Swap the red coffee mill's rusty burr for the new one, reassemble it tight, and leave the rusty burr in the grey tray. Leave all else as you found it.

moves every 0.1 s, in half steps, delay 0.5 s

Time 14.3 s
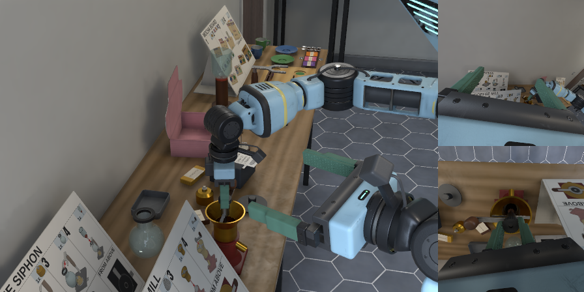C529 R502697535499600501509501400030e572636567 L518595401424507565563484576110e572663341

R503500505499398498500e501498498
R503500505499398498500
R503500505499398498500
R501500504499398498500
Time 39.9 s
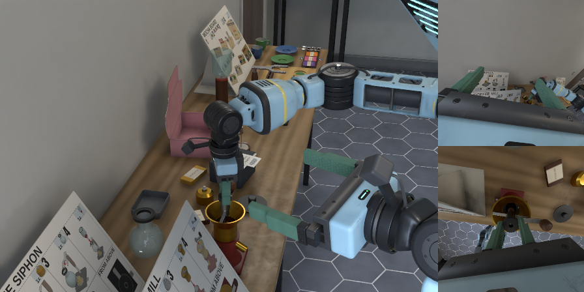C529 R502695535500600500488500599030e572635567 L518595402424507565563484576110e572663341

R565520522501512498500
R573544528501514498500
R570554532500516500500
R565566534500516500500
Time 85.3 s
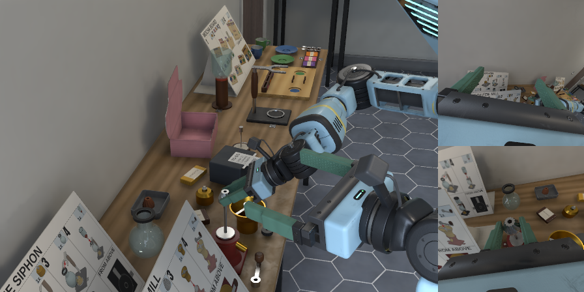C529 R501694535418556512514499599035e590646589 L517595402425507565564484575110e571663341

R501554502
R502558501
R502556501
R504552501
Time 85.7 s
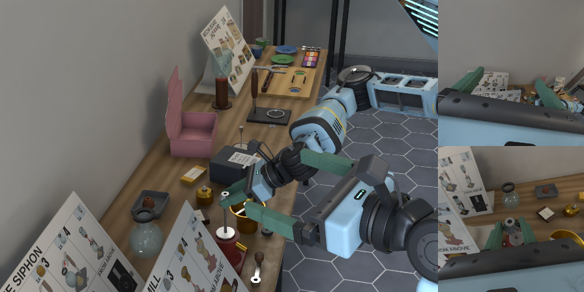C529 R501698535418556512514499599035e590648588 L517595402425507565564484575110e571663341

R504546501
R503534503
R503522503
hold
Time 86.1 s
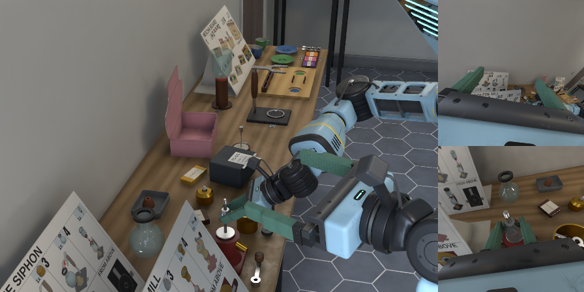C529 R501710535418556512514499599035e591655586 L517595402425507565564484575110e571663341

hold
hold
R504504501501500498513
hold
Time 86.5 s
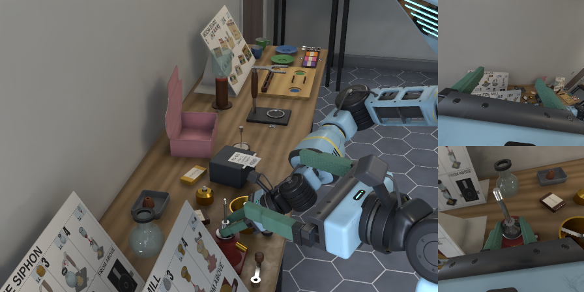C529 R501718535418556512514500599035e591659585 L517595402425507565564484575110e571663341

hold
R501502496500500500500
R510488494
R529464493500502500500e505478514
R545450508500512500540
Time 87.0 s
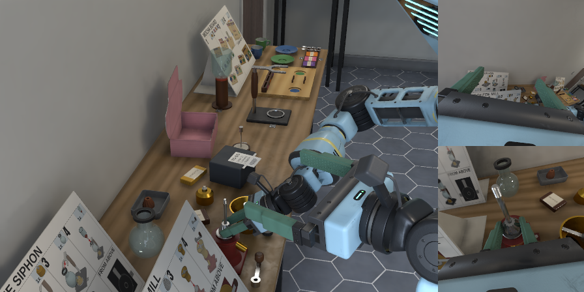C529 R501718536418556513515499599048e591659585 L517595402425507565564484575110e571663341

R563460528499526502540
R571482544501534502528
R574504557503536503500
R573522567503538505500
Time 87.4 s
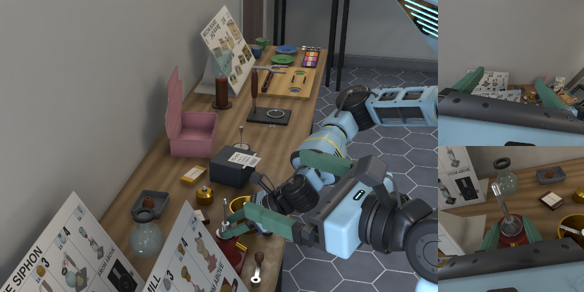C529 R504715535418556513515499599048e592658586 L517595402425507565564484575110e571663341

R568534570501540504500
R551542564501536502500
R527546553503532503500
R509538534504522501500
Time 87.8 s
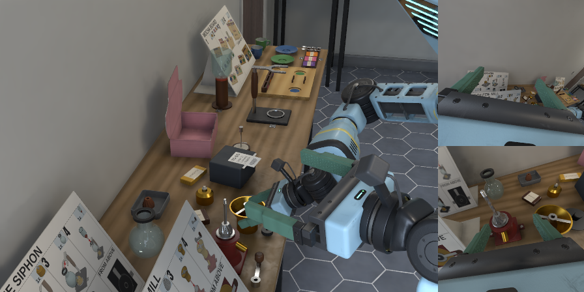C529 R519710543422554531537499593090e597658591 L517595402425507565564484575110e571663341

R501518513
R499504502500502500500
R500500500
hold
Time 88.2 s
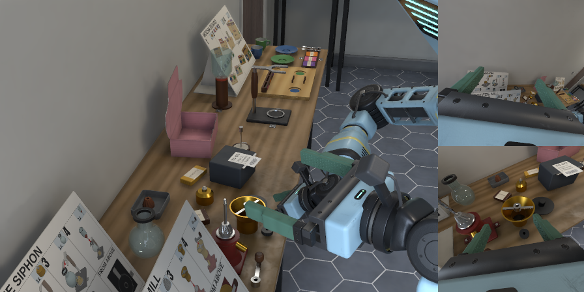C529 R530719557432552552560500580090e603664592 L517595402425507565564484575110e571663341

hold
hold
hold
R489522509
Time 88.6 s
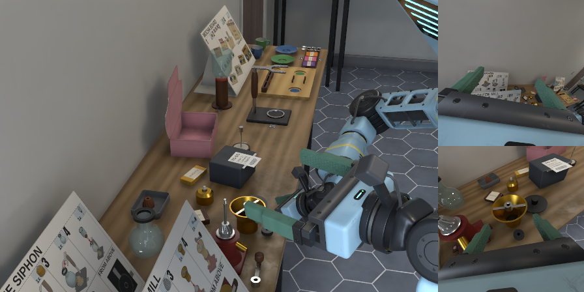C529 R530721559434551555564499577090e603666591 L517595402425507565564484575110e571663341

R476546518e492508490
R469556523
R464552525
R465548528
R467540528
R472528526
R479520517
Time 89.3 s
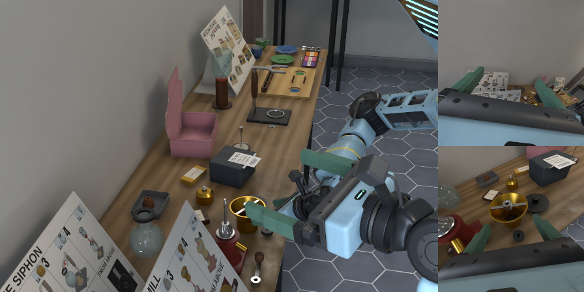C529 R528727561434552555564499577090e602667590 L517595402425507565564484575110e571663341

R487510509
hold
hold
R502500501500500500460
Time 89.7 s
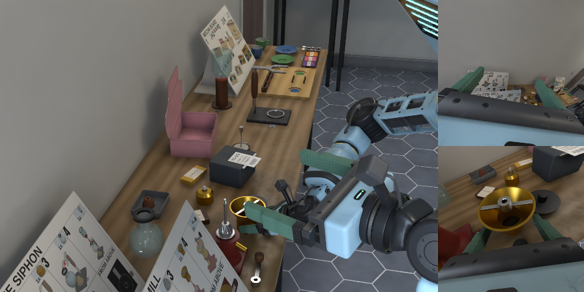C529 R519738568434551555564499577090e600670586 L517595402425507565564484575110e571663341

R502500501500500500460
R500500500500500500460
R500500500500500500460
R500500500500500500460
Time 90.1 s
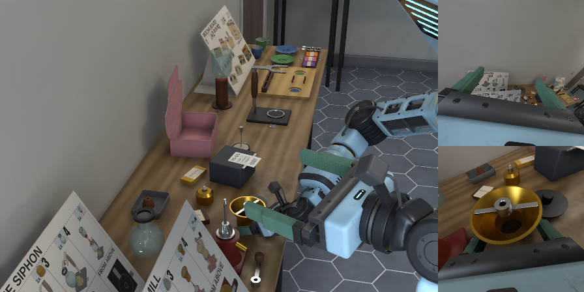C529 R516740569434551555564499577090e599671586 L517595402425507565564484575110e571663341

R500500500500500500490
R500500500500500500490
R500500500500500500490
hold
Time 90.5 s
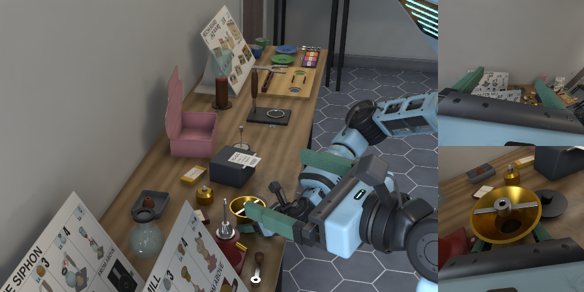C529 R517739569434551555564499577059e599671586 L517595402425507565564484575110e571663341

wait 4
R500482500
R499460498500496500500
R494434492500488500500
R490416485500482500500
R487406478500480500500e506444531
R485404473500480500500
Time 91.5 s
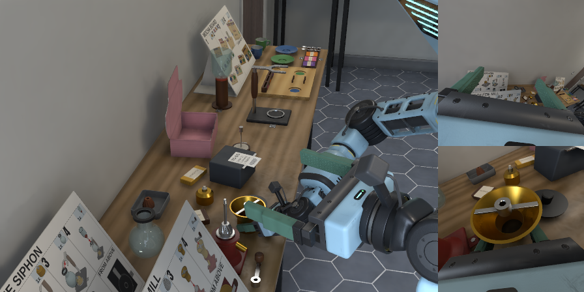C529 R517738569434552555563499577059e600670586 L517595402425507565564484575110e571663341

R484406469500478500500
R481408464500478500500
R479410457500478500500
R476414450500478500500
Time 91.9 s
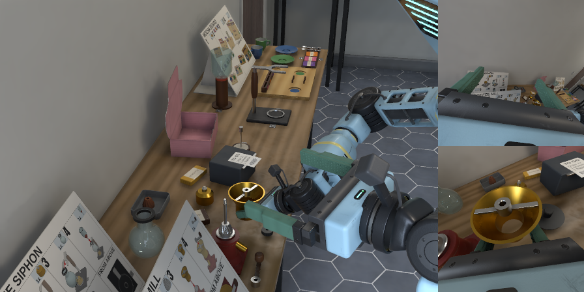C529 R515721566428552546554499584059e602660593 L517595402425507565564484575110e571663341

R471424438500478500500
R466436427500478500500e465466482
R463454422499478502500e459474474
R467476425499480502500
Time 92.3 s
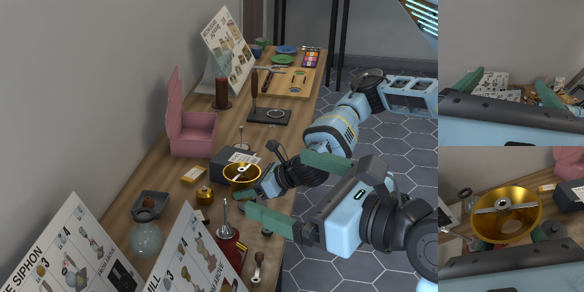C529 R512703559422552535541499591059e602653596 L517595402425507565564484575110e571663341

R477510446500486500500
R489534472500490500500
R496556491
R501564498
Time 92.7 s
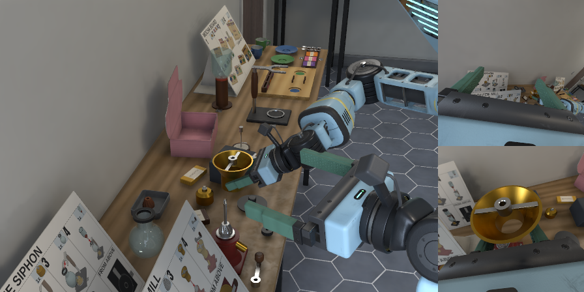C529 R504687543417552520523499597059e595643593 L517595402425507565564484575110e571663341

R502564501
R502554501
R502530501
hold
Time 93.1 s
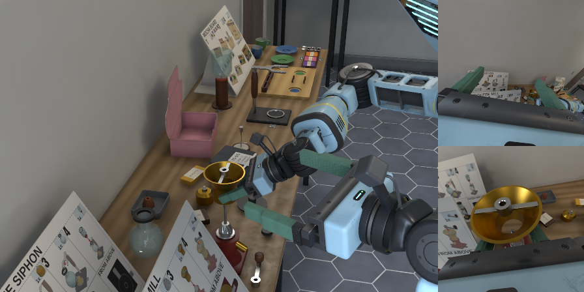C529 R501693535416552513515499599059e591647589 L517595402425507565564484575110e571663341

hold
hold
hold
R500510500
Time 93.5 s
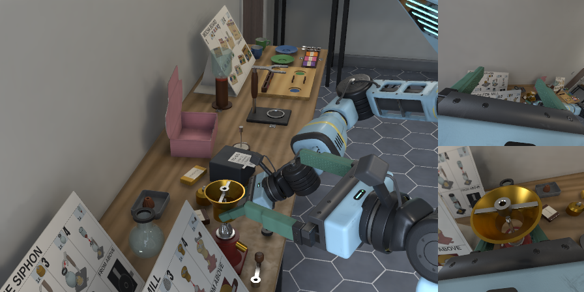C529 R501704535416552513515499599059e591653588 L517595402425507565564484575110e571663341

R500520500
R501520498
R501514498
hold
hold
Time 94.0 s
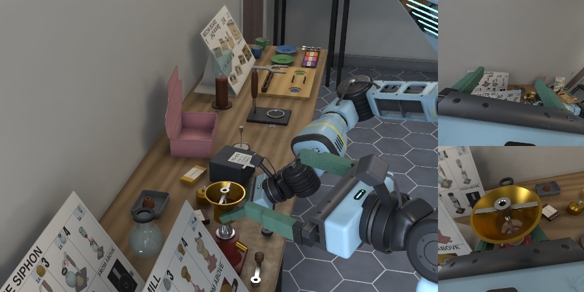C529 R501705535415552513515499599059e591654587 L517595402425507565564484575110e571663341

hold
R500516500
R500532500
R501538498
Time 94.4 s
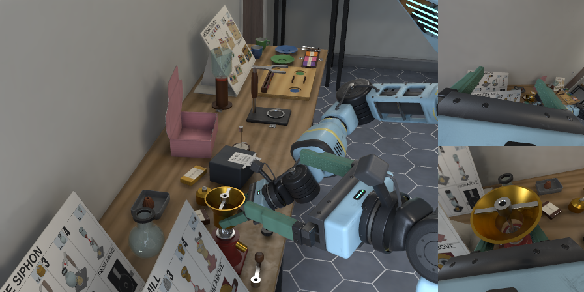C529 R501709535415552513515499599059e591656586 L517595402425507565564484575110e571663341

R500536500
R500528500
R502518501
hold
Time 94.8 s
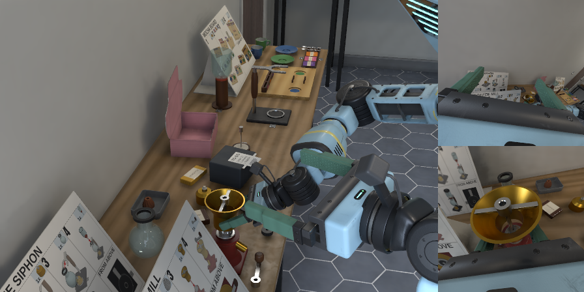C529 R501712535416552513515499599059e591658586 L517595402425507565564484575110e571663341

R502504501
hold
hold
R500504500501500498515
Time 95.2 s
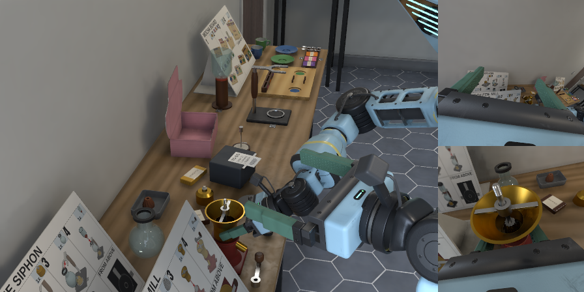C529 R501718535415552513515499599059e592661584 L517595402425507565564484575110e571663341

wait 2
R500500500
R513492497500500500514
R537478493
R554464492e516482525
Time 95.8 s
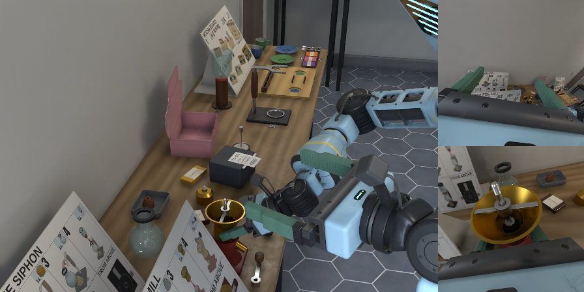C529 R501719535415552513515500599070e592662584 L517595402425507565564484575110e571663341

R562460492e518480526
R563474490500502500460
R563498490501504498500
R561532490501504496500
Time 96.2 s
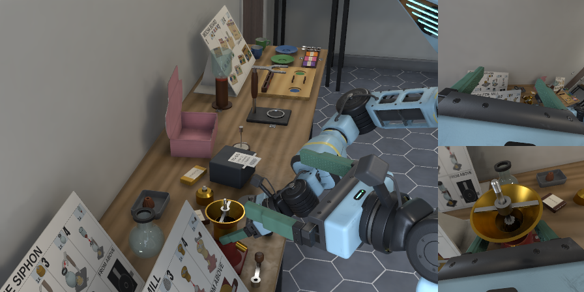C529 R502718535416552513515500599088e592661585 L517595402425507565564484575110e571663341

R559560487499504496500
R546572490499506498500
R522566496
R507544498501502498500
